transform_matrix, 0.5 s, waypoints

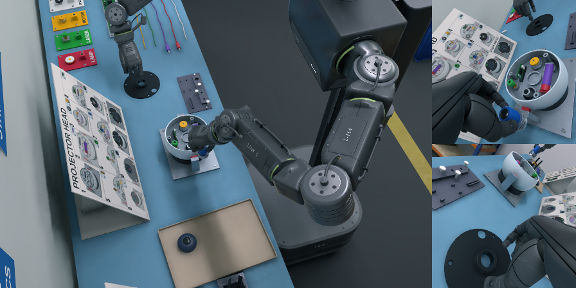R 553 -296 52, 0 0 -100, -9 100 0, 31, tips 12 9 104, 12 69 105, 5 36 62, -8 34 56, -18 33 50. L 439 105 145, 0 1 -100, -77 64 1, 8, tips 13 -26 104, 13 -56 105, 5 -37 53, -8 -34 48, -18 -34 43. Base. Camera 598 774 1202, -15 -53 -83, -96 28 0
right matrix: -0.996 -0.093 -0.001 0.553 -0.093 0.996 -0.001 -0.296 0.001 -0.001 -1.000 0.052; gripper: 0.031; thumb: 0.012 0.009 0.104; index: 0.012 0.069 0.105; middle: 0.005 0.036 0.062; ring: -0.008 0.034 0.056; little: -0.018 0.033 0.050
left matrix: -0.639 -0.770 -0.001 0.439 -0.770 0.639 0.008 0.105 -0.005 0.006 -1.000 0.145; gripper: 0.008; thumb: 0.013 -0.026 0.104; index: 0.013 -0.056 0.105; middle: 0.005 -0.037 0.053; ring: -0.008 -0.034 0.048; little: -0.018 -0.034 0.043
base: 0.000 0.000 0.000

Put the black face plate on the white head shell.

right matrix: -0.996 -0.093 -0.001 0.553 -0.093 0.996 0.000 -0.297 0.001 0.000 -1.000 0.052; index: 0.012 0.068 0.105
left matrix: -0.639 -0.769 0.002 0.461 -0.769 0.639 -0.002 0.006 0.001 -0.003 -1.000 0.128; gripper: 0.000; thumb: 0.013 -0.035 0.102; index: 0.014 -0.046 0.103; middle: 0.005 -0.038 0.053; ring: -0.009 -0.035 0.047; little: -0.018 -0.035 0.043
